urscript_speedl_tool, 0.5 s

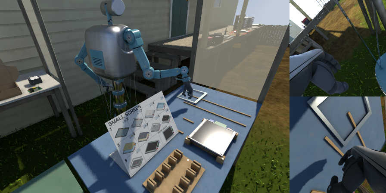R 316 609 1002, -26 64 -72, 76 60 26, 21, tips 16 21 106, 17 72 107, 7 44 74. L -444 818 1536, 0 100 0, -77 0 -64, 40, tips 15 -19 125, 21 -75 125, 4 -75 126. Base. Camera 1552, -2 50 87, 100 4 0

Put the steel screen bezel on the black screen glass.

speedl(in_tool([0.071, 0.052, -0.074, -0.15, 0.43, 0.56]), a=5) # right
rq_move(196) # right
set_thumb([0.000, 0.000, 0.000]) # right
set_index([0.000, 0.000, 0.000]) # right
set_middle([0.000, 0.000, 0.000]) # right
speedl(in_tool([0.000, 0.000, 0.000, 0.00, 0.00, 0.00]), a=5) # left
rq_move(147) # left
set_thumb([0.000, 0.000, 0.000]) # left
set_index([0.000, 0.000, 0.000]) # left
set_middle([0.000, 0.000, 0.000]) # left
set_base([0.000, 0.000, 0.000])
